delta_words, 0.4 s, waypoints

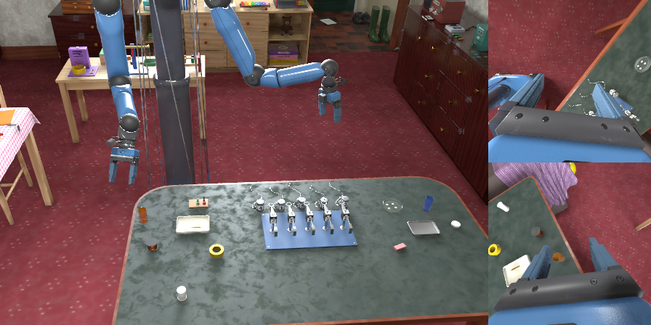R -459 1068 1373, -11 76 -64, -97 7 25, 72. L 389 999 1763, 12 99 -3, 48 -9 -87, 94. Base. Camera 1257, 0 58 81, 100 -1 0

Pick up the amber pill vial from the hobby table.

R right 71 down 38 away 40 tipnear 17 ccw 9 tipleft 7 L down 3
